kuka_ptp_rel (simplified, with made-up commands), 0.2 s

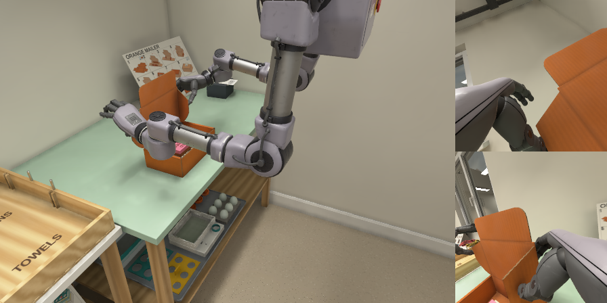R joints 10 6 89 68 -58 -14, 546 -113 920, 2 80 -60, 95 17 27, 54, tips 13 12 124, 24 82 126, 5 81 126, -14 82 122, -35 79 110. L joints -2 4 98 100 -14 -93, 581 163 952, 83 -24 -50, -49 10 -87, 75, tips 15 -2 124, 25 -91 125, 5 -92 125, -15 -92 122, -37 -90 109. Torso joints 624. Base. Camera -143 859 1430, 38 -76 -53, -90 -44 -1

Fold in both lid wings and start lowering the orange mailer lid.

R: PTP_REL {A1 1.22, A2 -0.36, A3 -1.98, A4 0.52, A5 -1.61, A6 1.82}
R: GRIP(40.9)
R: SET_thumb({thumb_x -0.3, thumb_y -1.6, thumb_z 0.0})
R: SET_index({index_x -1.2, index_y -4.6, index_z 0.0})
R: SET_middle({middle_x 0.0, middle_y -3.1, middle_z 0.0})
R: SET_ring({ring_x 0.8, ring_y -4.1, ring_z 0.0})
R: SET_little({little_x 0.7, little_y -2.8, little_z 0.1})
L: PTP_REL {A1 0.03, A2 -0.07, A3 -0.03, A4 0.00, A5 -0.01, A6 -0.05}
